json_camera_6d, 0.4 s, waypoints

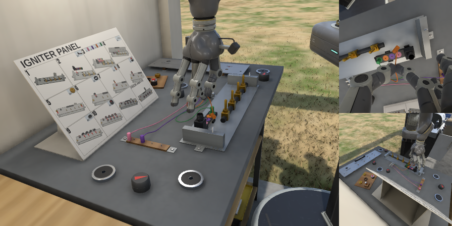R 104 -62 789, 8 89 46, -73 36 -58, 0, tips 0 -10 176, 30 95 176, 0 7 179, -30 95 176. Base. Camera 428, -8 -89 -46
{"arm": {"position": [0.104, -0.062, 0.789], "rotation": [0.683, 0.289, -0.671, -0.727, 0.363, -0.583], "gripper": 0.000, "thumb": [0.000, -0.010, 0.176], "index": [0.030, 0.095, 0.176], "middle": [0.000, 0.007, 0.179], "ring": [-0.030, 0.095, 0.176]}, "base": [0.000, 0.000, 0.000]}

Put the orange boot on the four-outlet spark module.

{"arm": {"position": [0.100, -0.064, 0.791], "rotation": [0.677, 0.292, -0.676, -0.732, 0.361, -0.577], "gripper": 0.000, "thumb": [0.000, 0.005, 0.169], "index": [0.030, 0.094, 0.176], "middle": [0.000, -0.018, 0.166], "ring": [-0.030, 0.094, 0.176]}, "base": [0.000, 0.000, 0.000]}
